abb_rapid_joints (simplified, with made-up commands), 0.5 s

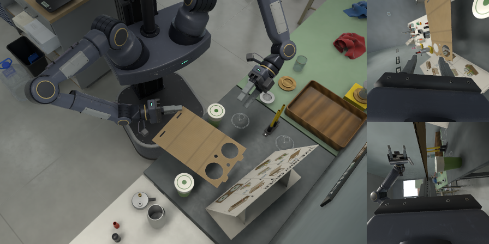R joints 63 70 34 121 59 40 -88, 386 -83 818, 38 93 0, -1 0 -100, 1. L joints -6 36 -20 96 70 61 128, 550 87 964, 28 -86 -43, 10 47 -88, 56. Torso joints 460. Base. Camera 981 -415 1911, -43 25 -87, 50 87 1
T_ROB_R: MoveAbsJ [63.3,70.3,33.6,121.3,59.4,40.0,-87.9], v10, fine, tool0;
T_ROB_R: g_MoveTo 0.6;
T_ROB_L: MoveAbsJ [-6.5,36.2,-19.6,96.3,70.2,61.0,128.1], v10, fine, tool0;
T_ROB_L: g_MoveTo 56.5;
Set_torso [460.4];
Set_base [0.0,0.0,0.0];

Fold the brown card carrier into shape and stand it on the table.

T_ROB_R: MoveAbsJ [66.1,62.2,46.4,131.1,72.4,32.7,-90.3], v200, fine, tool0;
T_ROB_R: g_MoveTo 0.0;
T_ROB_L: MoveAbsJ [5.4,53.6,-10.2,87.3,85.6,71.9,122.9], v150, fine, tool0;
Set_base [0.1,0.1,0.0];
